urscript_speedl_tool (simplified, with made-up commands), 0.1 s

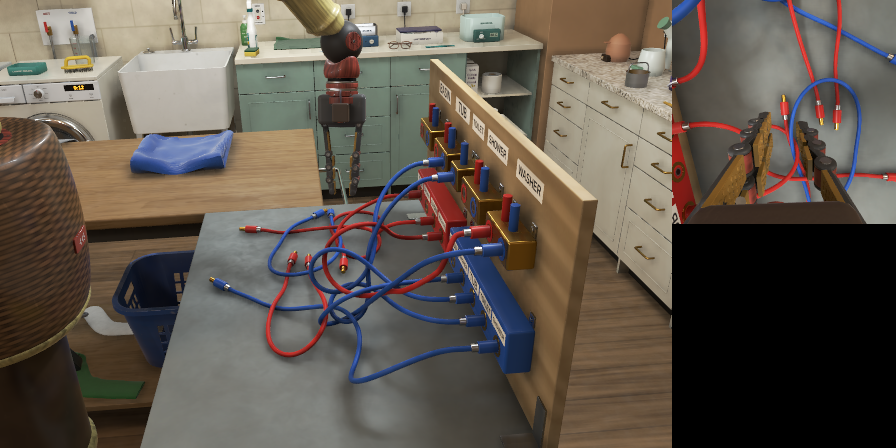R -4 478 1171, -3 98 -21, -100 -1 10, 28. Base. Camera 664, -2 44 90, 100 4 0

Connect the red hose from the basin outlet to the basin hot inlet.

speedl(in_tool([0.009, -0.001, 0.029, 0.00, 0.00, 0.00]), a=5)
rq_move(200)
set_base([0.000, 0.000, 0.00])
